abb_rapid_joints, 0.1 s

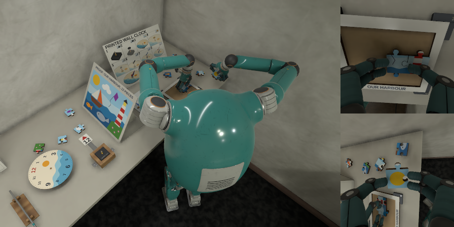R joints 66 72 -63 120 -127 70 32, 501 -249 105, 49 0 -87, -69 -60 -39, 37, tips 0 -27 130, 12 27 131, -12 27 131. L joints 90 20 -84 70 84 -77 -163, 485 -33 18, 0 2 -100, 62 -79 -2, 38, tips 0 29 130, 12 -23 129, -12 -29 131. Torso joints 476. Base. Camera -486 329 1077, 58 -17 -80, -20 -98 7
T_ROB_R: MoveAbsJ [66.3,72.2,-63.3,120.4,-126.7,70.5,32.2], vmax, fine, tool0;
T_ROB_R: g_MoveTo 37.2;
T_ROB_R: Set_thumb [0.0,-27.3,129.8];
T_ROB_R: Set_index [11.5,27.0,130.6];
T_ROB_R: Set_middle [-11.5,27.0,130.6];
T_ROB_L: MoveAbsJ [89.6,19.5,-83.7,69.6,84.3,-77.1,-163.1], vmax, fine, tool0;
T_ROB_L: g_MoveTo 37.9;
T_ROB_L: Set_thumb [0.0,29.0,130.2];
T_ROB_L: Set_index [11.5,-22.8,129.0];
T_ROB_L: Set_middle [-11.5,-29.1,130.6];
Set_torso [475.5];
Set_base [0.0,0.0,0.0];

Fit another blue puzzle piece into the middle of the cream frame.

T_ROB_R: g_MoveTo 22.5;
T_ROB_R: Set_thumb [0.0,-21.4,127.0];
T_ROB_R: Set_index [11.5,23.0,129.4];
T_ROB_R: Set_middle [-11.5,21.9,128.6];
T_ROB_L: MoveAbsJ [90.3,20.1,-83.2,70.4,84.7,-77.9,-162.8], vmax, fine, tool0;
T_ROB_L: g_MoveTo 45.5;
T_ROB_L: Set_thumb [0.0,32.0,129.2];
T_ROB_L: Set_index [11.5,-29.8,130.0];
T_ROB_L: Set_middle [-11.5,-31.0,130.5];
Set_base [-0.1,0.1,0.0];
